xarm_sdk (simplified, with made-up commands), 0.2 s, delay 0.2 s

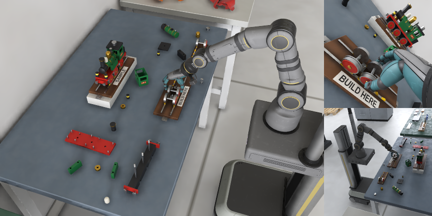R 529 -6 54, 0 0 -100, 100 -1 0, 55, tips 13 5 104, 20 73 105, 5 73 105. Base. Camera 254 996 1061, 21 -64 -74, -95 -30 -1
arm.set_servo_cartesian([528.9, -5.7, 54.2, 179.8, 0.3, 89.4])
arm.set_gripper_position(579)
arm.move_thumb(13.1, 5.0, 104.4)
arm.move_index(19.8, 72.6, 105.3)
arm.move_middle(5.5, 72.5, 105.2)
base.move(0.0, 0.0, 0.0)

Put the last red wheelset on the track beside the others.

arm.set_servo_cartesian([528.8, -8.8, 64.2, 179.8, 0.2, 89.4])
arm.set_gripper_position(634)
arm.move_thumb(13.0, 3.2, 104.4)
arm.move_index(19.8, 75.2, 105.3)
arm.move_middle(5.4, 75.2, 105.2)
base.move(0.1, 0.0, 0.0)
